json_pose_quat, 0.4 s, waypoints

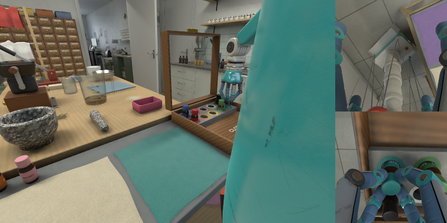R 207 -772 931, 0 0 -100, 91 42 0, 16, tips 0 -15 123, 15 0 123, 0 15 124, -15 0 123. L 323 328 1169, 0 1 -100, 100 -1 0, 126, tips 0 73 123, 73 0 123, 0 -73 123, -73 0 123. Base. Head -60 24. Camera 122 -79 1152, 46 -79 -41, -86 -51 0
{"right": {"position": [0.207, -0.772, 0.931], "rotation": [0.000, 0.538, 0.843, 0.000], "gripper": 0.016, "thumb": [0.000, -0.015, 0.123], "index": [0.015, 0.000, 0.123], "middle": [0.000, 0.015, 0.124], "ring": [-0.015, 0.000, 0.123]}, "left": {"position": [0.323, 0.328, 1.169], "rotation": [0.003, -0.712, -0.702, -0.003], "gripper": 0.126, "thumb": [0.000, 0.073, 0.123], "index": [0.073, 0.000, 0.123], "middle": [0.000, -0.073, 0.123], "ring": [-0.073, 0.000, 0.123]}, "base": [0.000, 0.000, 0.000], "head": [-1.041, 0.420]}

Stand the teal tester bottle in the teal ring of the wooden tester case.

{"right": {"position": [0.207, -0.772, 0.930], "gripper": 0.023, "thumb": [0.000, -0.019, 0.123], "index": [0.019, 0.000, 0.123], "middle": [0.000, 0.019, 0.124], "ring": [-0.019, 0.000, 0.123]}, "left": {"position": [0.323, 0.327, 1.169]}}
